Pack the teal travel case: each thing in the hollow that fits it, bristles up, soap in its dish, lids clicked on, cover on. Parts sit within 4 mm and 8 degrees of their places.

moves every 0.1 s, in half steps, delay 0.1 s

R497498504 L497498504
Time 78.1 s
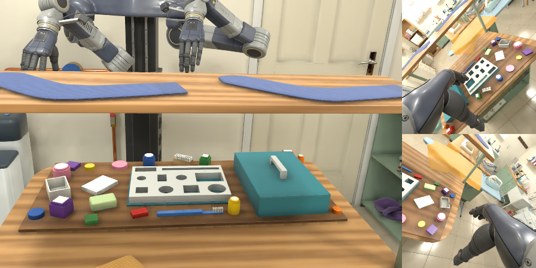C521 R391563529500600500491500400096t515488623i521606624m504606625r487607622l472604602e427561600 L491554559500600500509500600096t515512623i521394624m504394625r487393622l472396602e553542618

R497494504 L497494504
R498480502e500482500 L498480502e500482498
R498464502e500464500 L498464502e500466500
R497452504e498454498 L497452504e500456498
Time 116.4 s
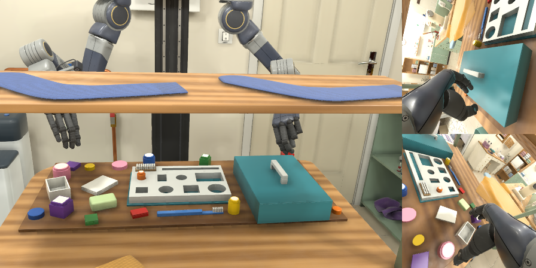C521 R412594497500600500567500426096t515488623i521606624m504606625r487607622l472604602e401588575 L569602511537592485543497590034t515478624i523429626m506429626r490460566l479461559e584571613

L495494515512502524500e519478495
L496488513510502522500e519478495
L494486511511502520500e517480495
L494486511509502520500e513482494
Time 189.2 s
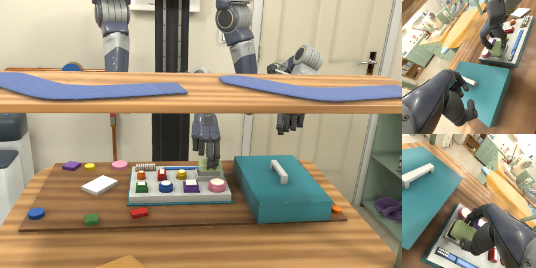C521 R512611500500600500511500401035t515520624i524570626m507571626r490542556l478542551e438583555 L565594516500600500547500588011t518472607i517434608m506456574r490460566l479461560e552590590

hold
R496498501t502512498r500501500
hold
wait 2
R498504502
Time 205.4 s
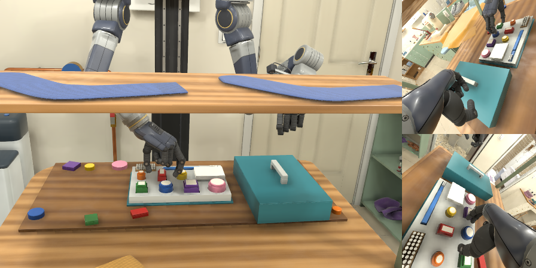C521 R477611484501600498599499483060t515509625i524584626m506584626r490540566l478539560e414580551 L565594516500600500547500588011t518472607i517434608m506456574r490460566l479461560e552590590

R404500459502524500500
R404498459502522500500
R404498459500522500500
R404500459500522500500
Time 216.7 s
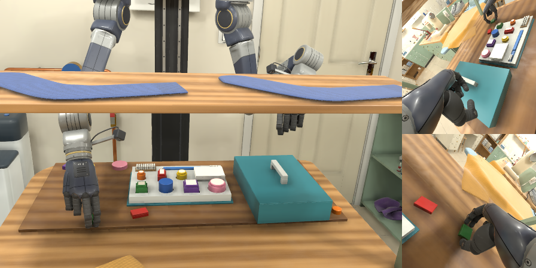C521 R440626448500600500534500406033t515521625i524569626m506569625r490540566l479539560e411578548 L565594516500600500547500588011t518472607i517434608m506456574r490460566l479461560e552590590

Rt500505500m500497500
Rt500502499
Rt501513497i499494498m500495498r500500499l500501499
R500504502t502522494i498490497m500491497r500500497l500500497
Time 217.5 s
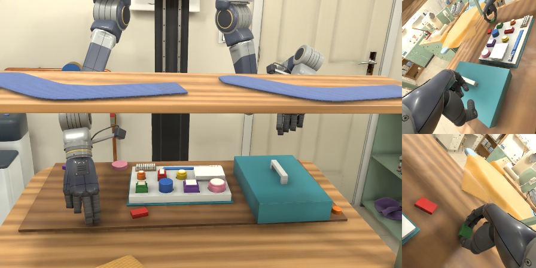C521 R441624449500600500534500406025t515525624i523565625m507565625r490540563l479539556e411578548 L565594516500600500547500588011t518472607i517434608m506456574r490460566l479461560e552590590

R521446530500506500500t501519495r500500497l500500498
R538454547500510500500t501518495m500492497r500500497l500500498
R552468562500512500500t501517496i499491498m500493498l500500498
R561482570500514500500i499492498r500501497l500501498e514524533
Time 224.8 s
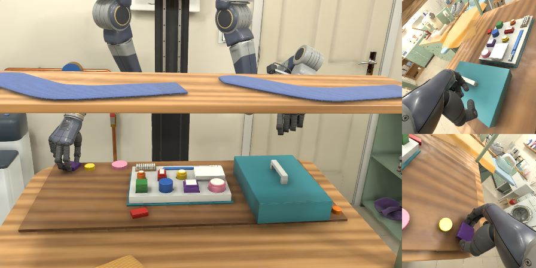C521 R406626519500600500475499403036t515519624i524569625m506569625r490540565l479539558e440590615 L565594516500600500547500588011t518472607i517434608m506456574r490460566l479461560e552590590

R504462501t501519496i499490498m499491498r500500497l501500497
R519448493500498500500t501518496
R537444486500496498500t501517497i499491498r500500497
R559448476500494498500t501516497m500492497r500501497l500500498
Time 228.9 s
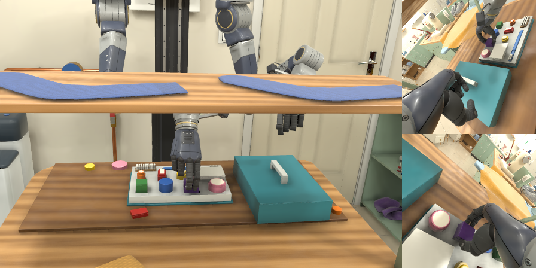C521 R499617480499600499508499400034t516518624i523568625m506568624r490543556l478542551e432581550 L565594516500600500547500588011t518472607i517434608m506456574r490460566l479461560e552590590

R497516506t502528493
Ri499488497
R497514506
R497500504
R497486504504500501500
R497486504t502526494i499488497m500490498
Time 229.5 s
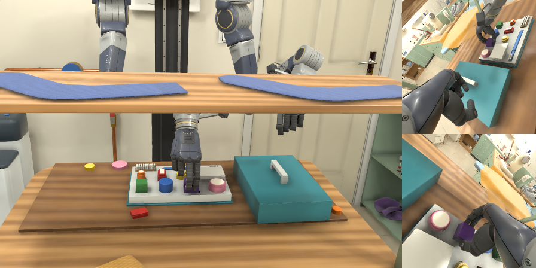C521 R499617480499600499508499400034t515518624i523568625m506568624r490543556l478542551e432581550 L565594516500600500547500588011t518472607i517434608m506456574r490460566l479461560e552590590

R497490504t501521496i499490498m500492498r500501499
hold
R497496504t501519496i499490497
Rt501517496i499491497m500492497
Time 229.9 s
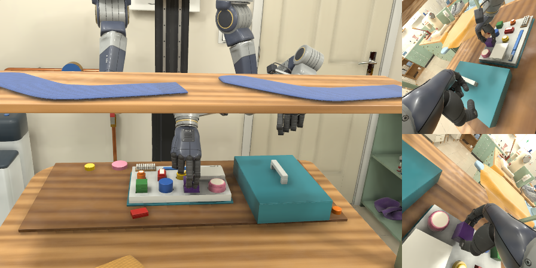C521 R499615481498600500508500400035t515519625i524569626m506569626r490543556l478542551e432581550 L566594516500600500547500588011t518472607i517434608m506456574r490460566l479461560e552590590

Rt501516497m500493498
R500502502t500508499i499496499m500496499
R499508504t500501500i500500501m499500500
R497508504t500499500i500502501m500502500
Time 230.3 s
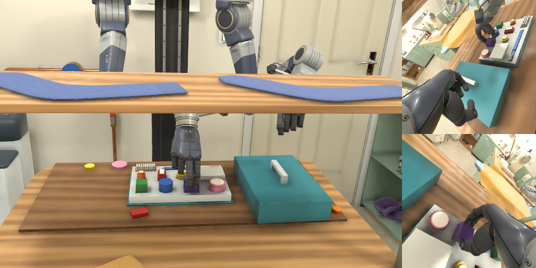C521 R499616481498600500508500400036t515518625i523569625m507569626r490543556l478542551e432580550 L566594516500600500547500588011t518472607i517434608m506456574r490460566l479461560e552590590

Rt500498500i500503500m500503500
R498498502t500497500i500503500m500504500
R498490502t500493500i500509500m500509500r500499502l500499501e498492489
R491476494500498500500t500496500i500508500r500496504l501497503
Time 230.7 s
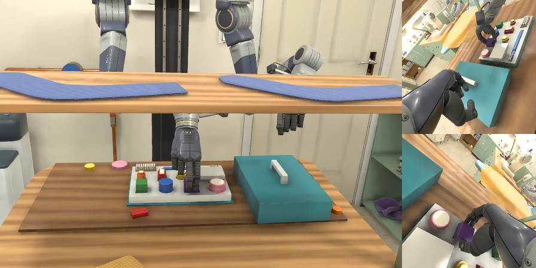C521 R499616481498600500508500400042t515516625i524572626m506573626r490543556l478542551e432581550 L566594516500600500547500588011t518472607i517434608m506456574r490460566l479461560e552590590

R475460483500494500500t500499499r500499505l500498505
R455458470500486500500m500501499r500499503
R433470454500480498500t500502500r500501505l500500502
R419484443500476498500i500500499l501500502
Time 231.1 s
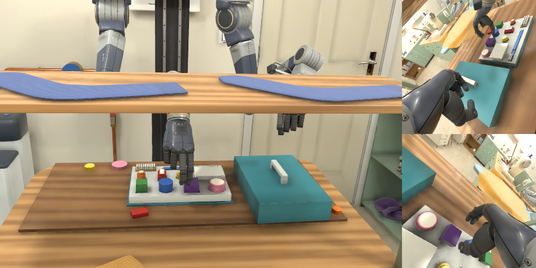C521 R492609476498600500516500401051t515513624i524580626m506579625r490541561l478539556e429579548 L566594516500600500547500588011t518472607i517434608m506456574r490460566l479461560e552590590

R413496438500472498500
R417512441500474498500r500500502
R424532448498476498500l500500502
R442544459498482498500r500499501
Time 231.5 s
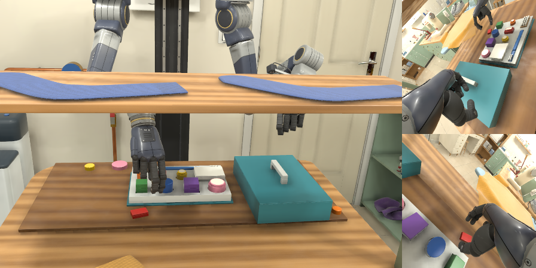C521 R474610462499600501535501406050t515514625i524580625m506579625r490541565l479539557e419578547 L565594516500600500547500588011t518472607i517434608m506456574r490460566l479461560e552590590

R465552478500490500500r500499501l500500502
R485542493
R494520499
R498502502498500500500
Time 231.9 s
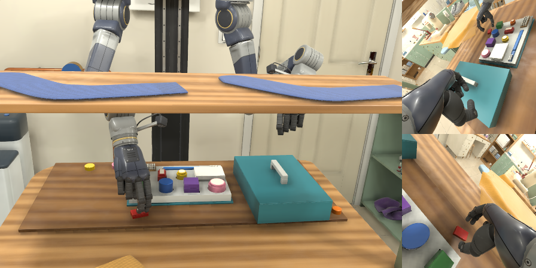C521 R467620457500600501541501409050t515514625i524580625m506579625r490540566l479539559e416578547 L565594516500600500547500588011t518472607i517434608m506456574r490460566l479461560e552590590

hold
hold
hold
hold
R502500502
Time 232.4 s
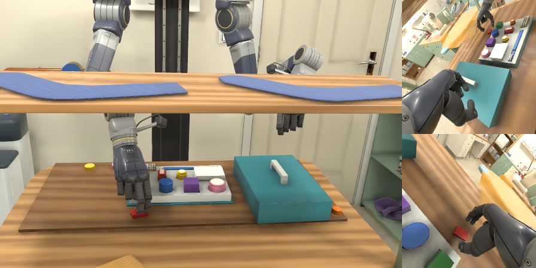C521 R467620457500600500541500409050t515514625i524580625m506579625r490540566l479539559e416579548 L565594516500600500547500588011t518472607i517434608m506456574r490460566l479461560e552590590

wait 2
R500498502
hold
R500502502t500504500i500496501m500496501
R500522502t500512500i500488501m500489501
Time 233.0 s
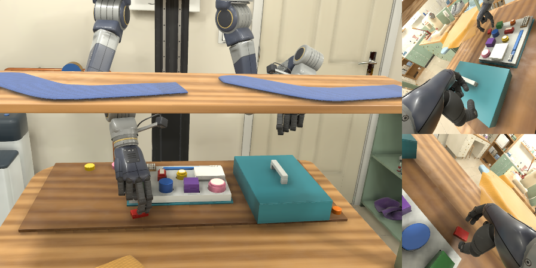C521 R468620457500600500541500409050t515514625i524580625m506579625r490540566l479539559e416578548 L565594516500600500547500588011t518472607i517434608m506456574r490460566l479461560e552590590

R499542504i500488500m500488500
R499532504500502500500t500512500i500486500m500487500e498500500
R500512502t500506500i500493500m500494500e496498497
Ri500495500m500495500
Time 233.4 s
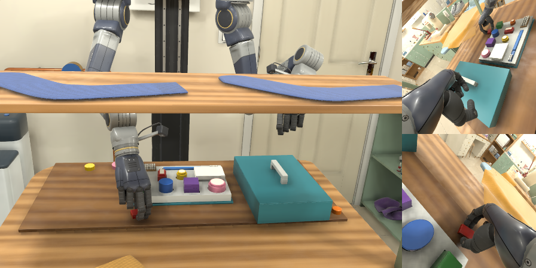C521 R468626458500600500541500409025t515525625i524565626m506565626r490540566l479539559e417579548 L565594516500600500547500588011t518472607i517434608m506456574r490460566l479461560e552590590

Rt500506499
Rt500509497i499495498m500496498
Rt501519494i499490497m499492496r500500497l501500497
Rt501516495i499492497m500493497
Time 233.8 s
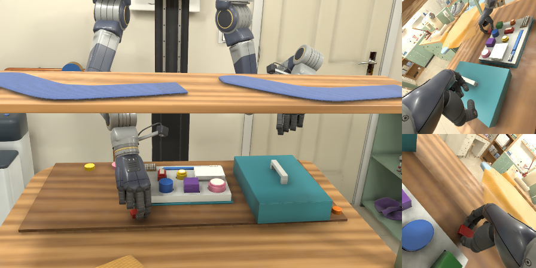C521 R468626458500600500540500409020t515527625i524562625m506563625r490540566l479539559e417579548 L565594516500600500547500588011t518472607i517434608m506456574r490460566l479461560e552590590

R498498502t502519494i499491497m500492497r500500497
R497482504t502521494i498490497m500491497r500500497l501500497
R499462506500496500500m499491496r500500497
R502446514498488500500
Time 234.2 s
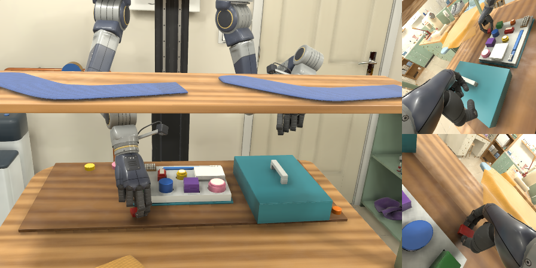C521 R468624458500600500541500409019t515528624i524562625m507562625r490540562l479539555e416579548 L565594516500600500547500588011t518472607i517434608m506456574r490460566l479461560e552590590

R504442523500480500500t502519494m499491496r500500497l500500498
R506452534500472500500t502517495i499490497m500492497l500500498
R508464538500466500500t502516495i499491497m500493497r500501497l500501498
R509476540500464498500
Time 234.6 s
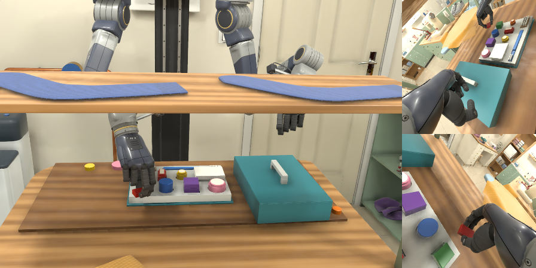C521 R469613463500600499556500417019t515528624i524562625m507562625r491540559l479539553e414579548 L565594516500600500547500588011t518472607i517434608m506456574r490460566l479461560e552590590

R509482540500464498500t501515496l500501499
R509488540502464500500i499492498r499501499l500501499
R509492540502464500500
R509494540500464500500m499494498r499501499l500501499
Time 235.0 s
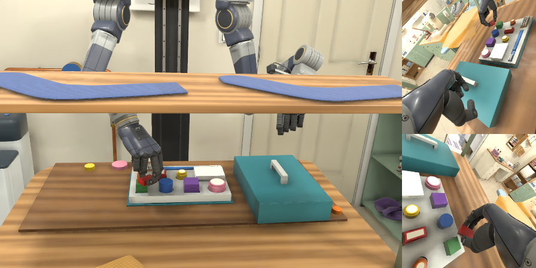C521 R472610472500600500577500436019t515528624i524562626m507562625r490541557l479541552e411579550 L565594516500600500547500588011t518472607i517434608m506456574r490460566l479461560e552590590

R507498540500464500500
R507500540500464500500
R509500542502464500500t502514496i499493497r500502499
R509500542502464500500t502513497e492494497
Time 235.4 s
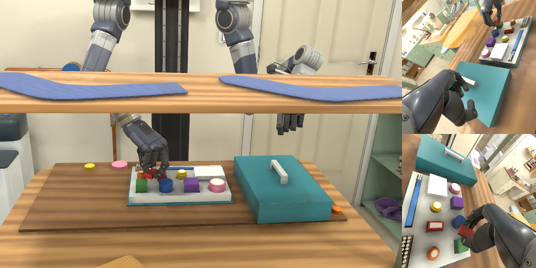C521 R474609480500600499591500459019t515528624i524562626m506562625r490542556l478541551e410580551 L565594516500600500547500588011t518472607i517434608m506456574r490460566l479461560e552590590

R509500540500464498500i499493498m500494498e493494495
R509500540500464498500t502514496
R507502540500466500500t502516496i498492498m500493497
R508504538500468500500t502515496
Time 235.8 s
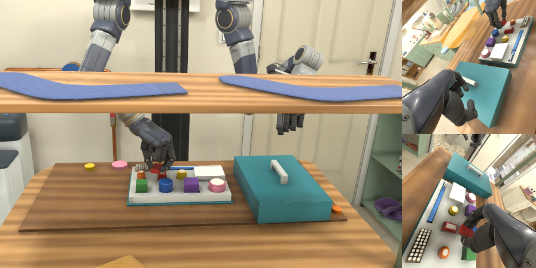C521 R476610489500600499599500486019t515528624i524562626m506562625r490543556l478541551e409579551 L565594516500600500547500588011t518472607i517434608m506456574r490460566l479461560e552590590

R508506534502470500500t501514496m500494497
R507510528502474500500
R502512521500482500500
R500506512500492500500
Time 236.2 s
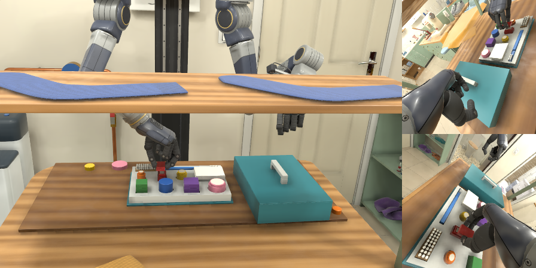C521 R478612496500600500600500508019t515528624i523562626m507562625r490543556l478541551e409579551 L565594516500600500547500588011t518472607i517434608m506456574r490460566l479461560e552590590

R499500506
hold
hold
R502506502t502518495i499491497m499492497
R502514502502502500500t503527491i498486495m499488495
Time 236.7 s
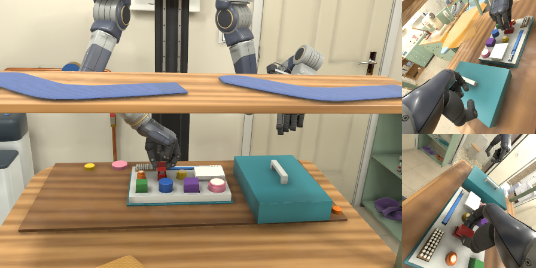C521 R478612496500600500600500509019t515528624i523562626m507562625r490543556l478541551e409580551 L565594516500600500547500588011t518472607i517434608m506456574r490460566l479461560e552590590

R501516504t503528490
R500514502i498484494m499487494
R500516502m499487495
R500516502
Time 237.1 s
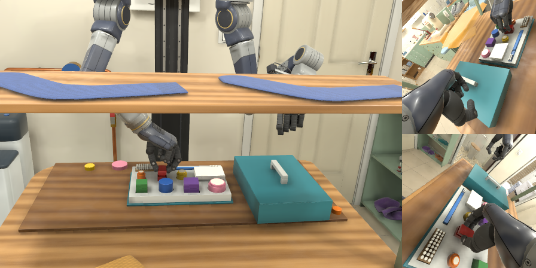C521 R478615496500600501600500508018t515529624i524562626m507562625r490543556l478541551e410580552 L565594516500600500547500588011t518472607i517434608m506456574r490460566l479461560e552590590

R497516504t503527490i497486495m499488495
R497522504t503526491
R498520502
hold
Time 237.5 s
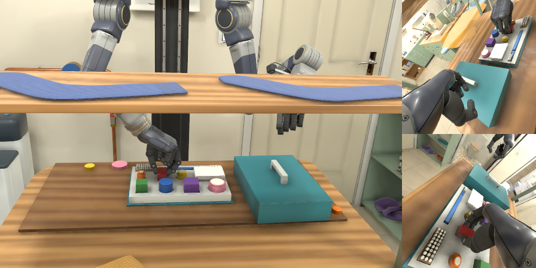C521 R478617497500600500600500508018t515528624i523561625m506561624r490543556l478541551e410581552 L565594516500600500547500588011t518472607i517434608m506456574r490460566l479461560e552590590

hold
R498500502
R498486502
R498486502
